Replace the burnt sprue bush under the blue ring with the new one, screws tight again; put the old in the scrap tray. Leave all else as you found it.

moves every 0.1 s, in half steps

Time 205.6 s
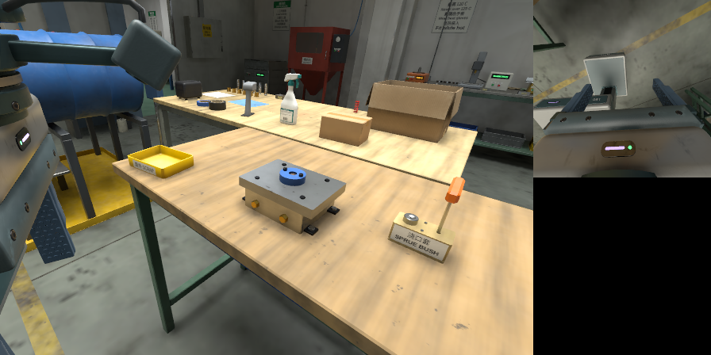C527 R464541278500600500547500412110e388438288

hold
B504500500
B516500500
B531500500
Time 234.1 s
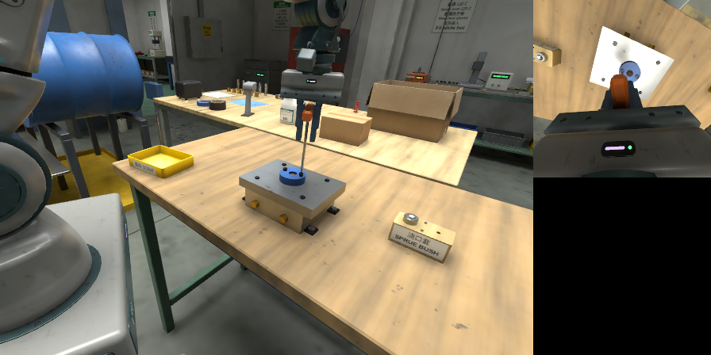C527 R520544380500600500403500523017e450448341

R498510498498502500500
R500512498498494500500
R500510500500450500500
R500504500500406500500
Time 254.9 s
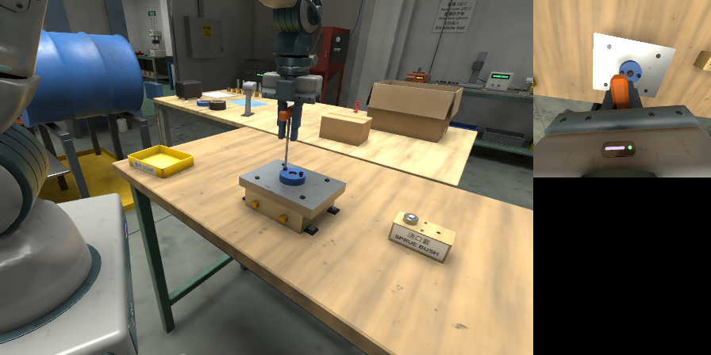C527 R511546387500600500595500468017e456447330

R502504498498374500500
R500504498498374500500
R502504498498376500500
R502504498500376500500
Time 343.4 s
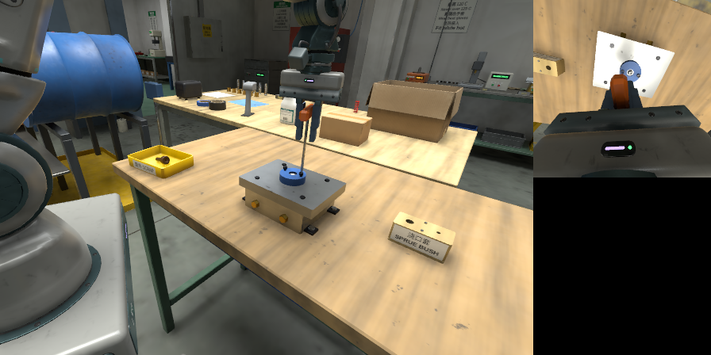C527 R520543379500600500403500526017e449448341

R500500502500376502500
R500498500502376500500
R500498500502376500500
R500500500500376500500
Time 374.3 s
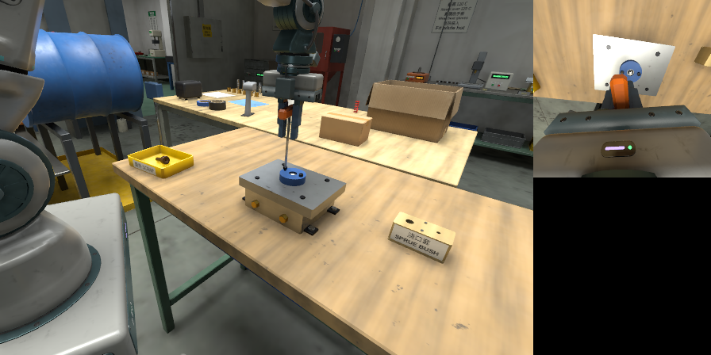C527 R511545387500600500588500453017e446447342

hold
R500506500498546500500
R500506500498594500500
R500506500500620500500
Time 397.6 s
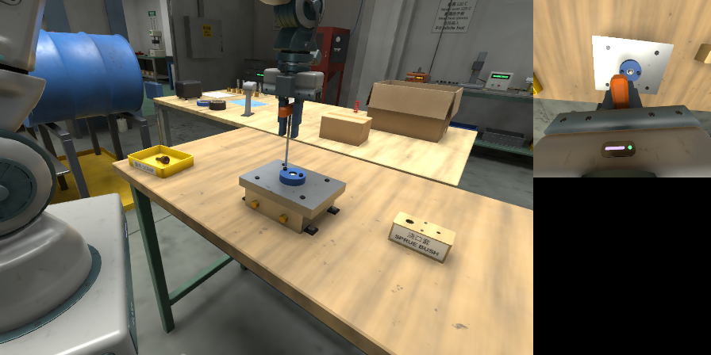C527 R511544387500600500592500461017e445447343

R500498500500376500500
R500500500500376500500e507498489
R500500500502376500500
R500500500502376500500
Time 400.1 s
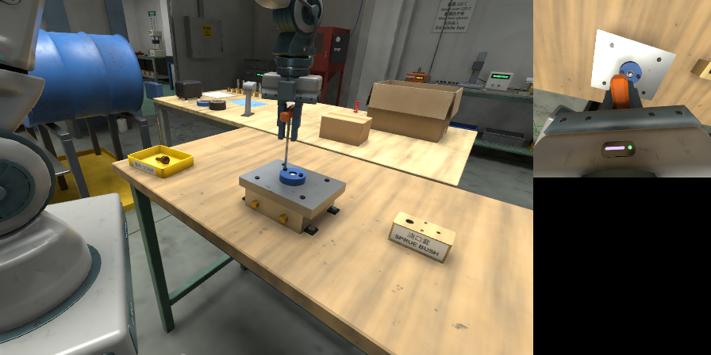C527 R511546386500600501594500466017e445447343

R500504500498620500500
R500504498500620500500
R500504498500622500500e485506524
R500504500498622500500
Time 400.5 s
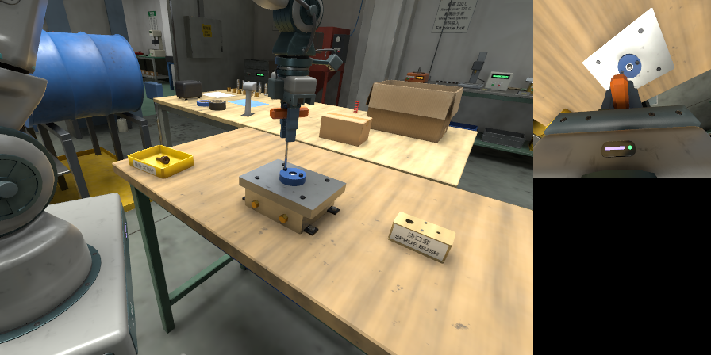C527 R511546386500600501526501404017e442448347

R500504500498622500500
R500504500498622500500
R500504498500622500500
R500504498500620500500e480514535
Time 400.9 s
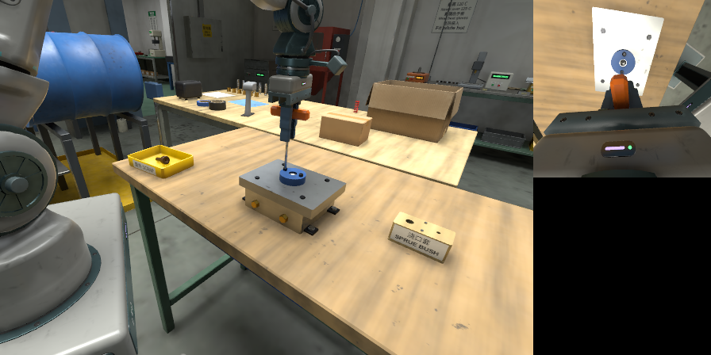C527 R511546387500600501444500417017e439449352

R500504498498620500500
R500504500498622500500
R500504498498622500500
R500504498498622500500
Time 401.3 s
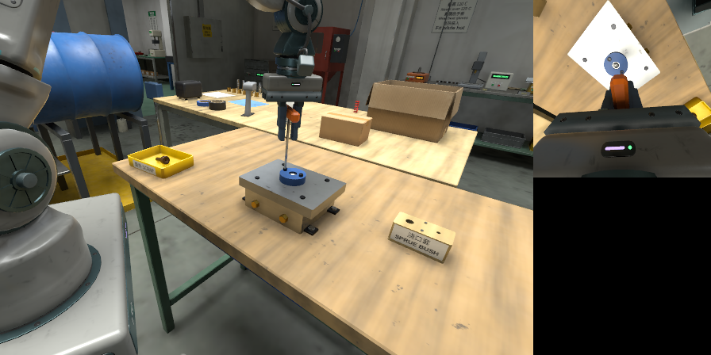C527 R511546387500600501401500488017e434453359

R502504498498622500500
R500504498498614500500e477530549
R500504498498572500500
R500504500498530500500
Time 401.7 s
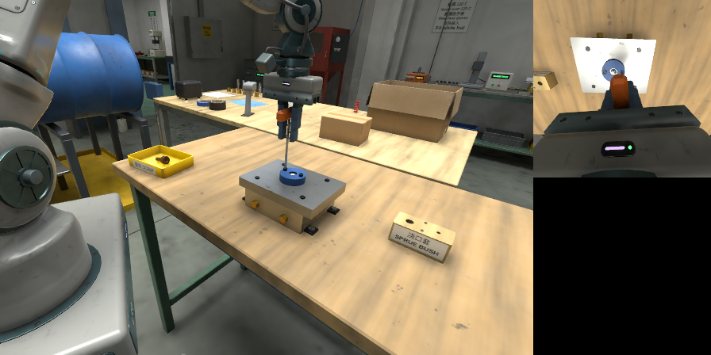C527 R511546386500600501416500555017e430457367

hold
hold
R500504498500528500500
R500504498500554500500
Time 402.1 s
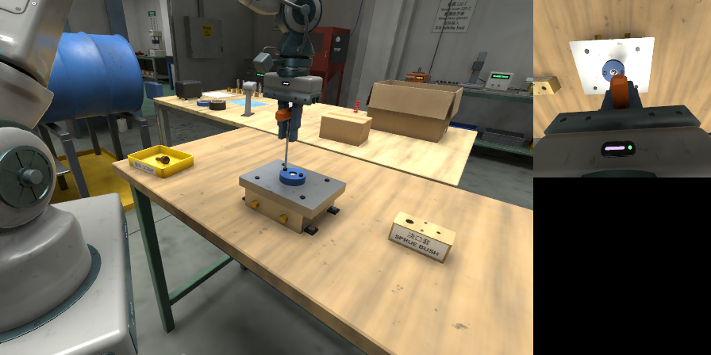C527 R511546386500600500420500561017e430458368

R500504500500568500500
R500502500498566500500
R500502500498544500500
hold
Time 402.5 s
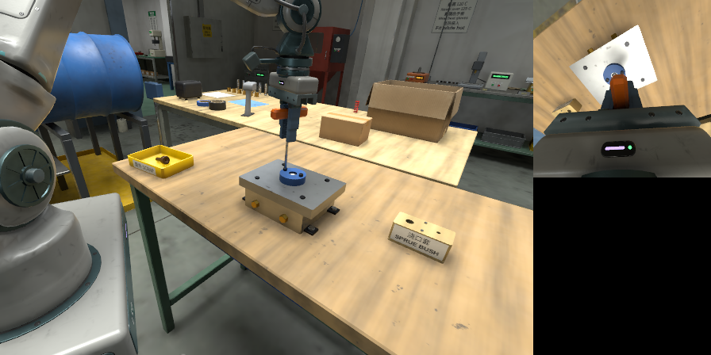C527 R511546387500600500455500589017e428461372

hold
hold
R502502498500494500500
R502502498500486500500
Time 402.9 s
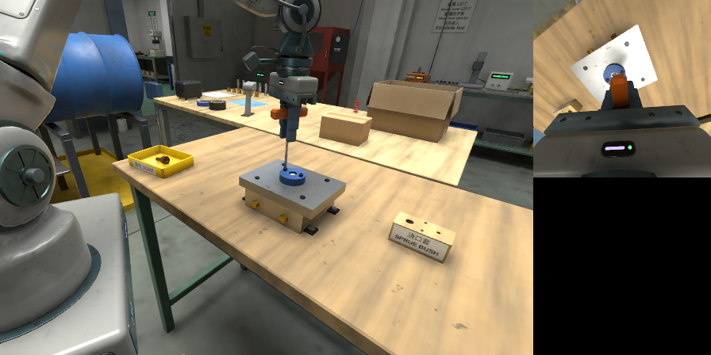C527 R511546386500600500453500588017e428461372

R500492498500488500500
R504480498500488500500
R524470485500460500500
R551472472500424500500
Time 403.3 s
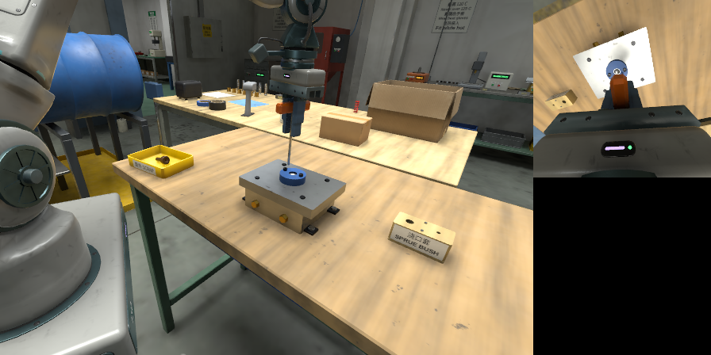C527 R514542385500600500435500576017e430459369

R574486459500398500500
R581498454502386500500e579494469
R585504454502382498500
R587504454502380498500
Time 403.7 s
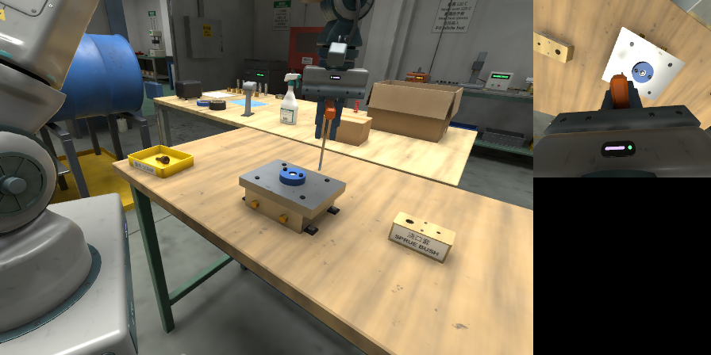C527 R529541377500600500401500516017e445457363

R587504452500380498500
R585506452500380500500
R585510452500380500500
R585512452500378500500
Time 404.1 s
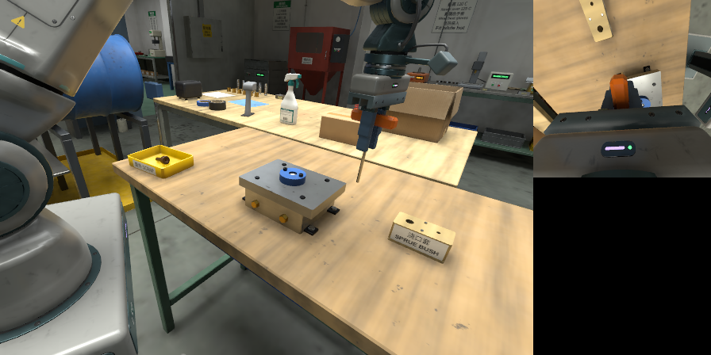C527 R549543366500600500430500428017e463460355

R585516452502378498500e577530467
R585518454502380498500
R583520454500380498500
R585522454500380500500
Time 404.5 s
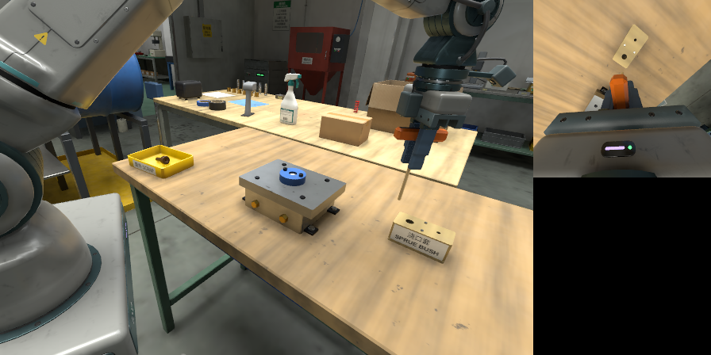C527 R566547356500600500509500400017e479467348

R585524454500380500500
R580524457500384500500
R559518467502412498500
R536510480502446498500
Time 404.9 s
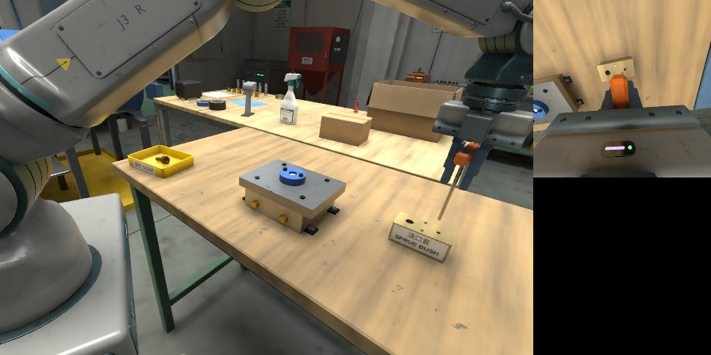C527 R581551348500600501572501430017e494478338

R515502492500476498500
hold
R500500500500498500500
hold
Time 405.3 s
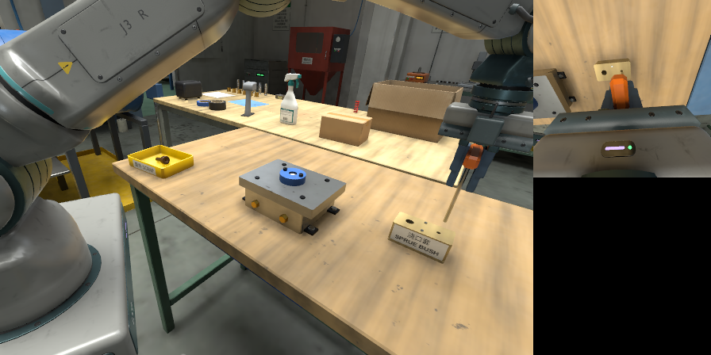C527 R582551347500600500577500436017e495479337

hold
R496518498
R492534499
R494538499
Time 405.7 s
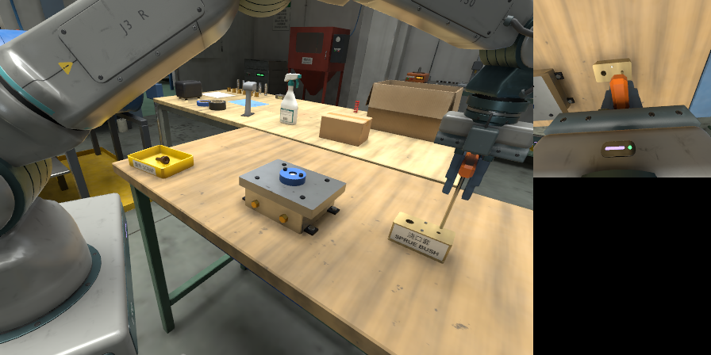C527 R581555347500600500576500436017e495479337

R498530500
R498518500
hold
R500498500
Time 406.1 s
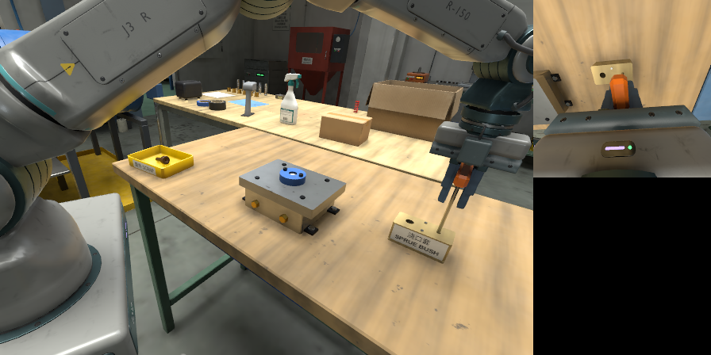C527 R581559347500600500576500436017e496480338

hold
R500502500
R500520500
R500540500e505514511
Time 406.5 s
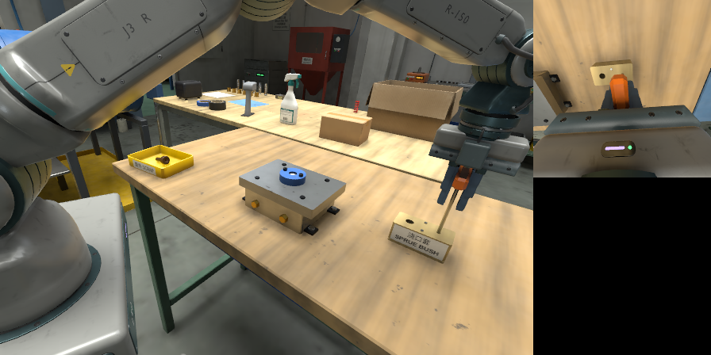C527 R581562347500600501576500436017e496480338

R500544500
R500532500
R498514498
R500504498
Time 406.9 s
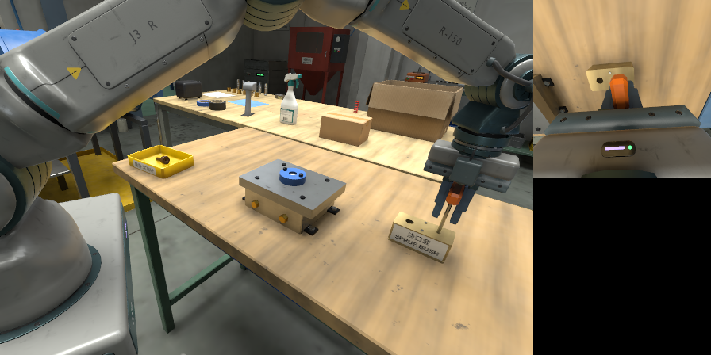C527 R581567347500600500576500436017e497483339

hold
hold
R500500500500500500529
hold
hold
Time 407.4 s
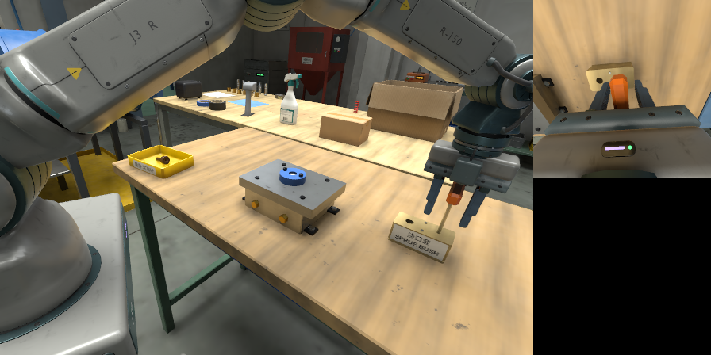C527 R581567347500600501576500436046e497483339

hold
hold
hold
R500472500500500500520
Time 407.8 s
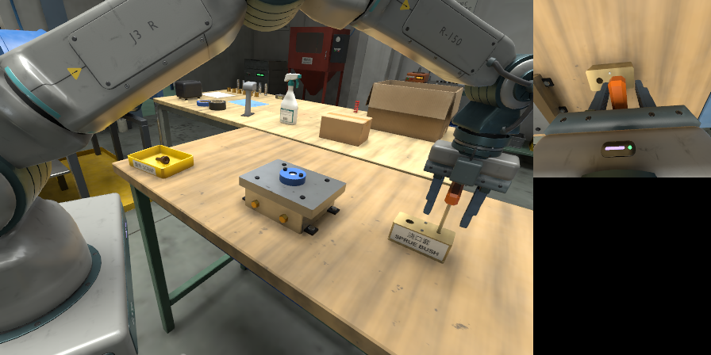C527 R581567347500600500576500436046e497483339

R500440500
R496408498
R488398497
R461402490
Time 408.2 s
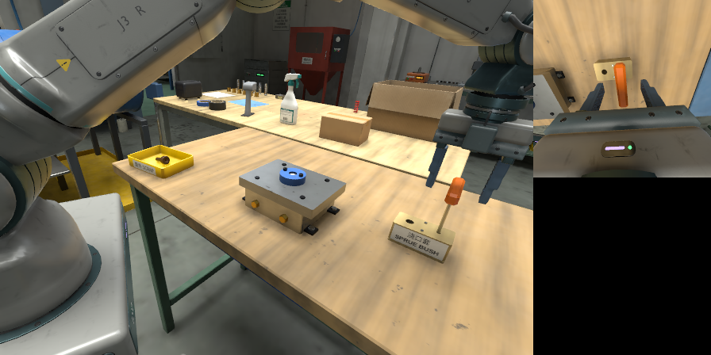C527 R580551347500600500576500436066e494477338

R436418485
R430442484
R444462488
R471484493
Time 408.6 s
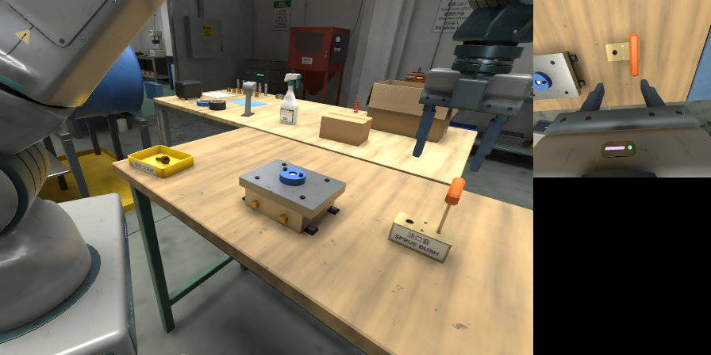C527 R568538344500600501577500436066e481463335

R490494497
hold
hold
hold
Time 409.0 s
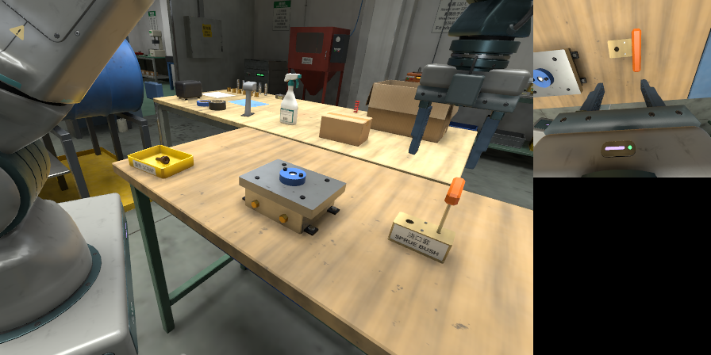C527 R566537344500600500576500436066e480462335

hold
hold
hold
hold
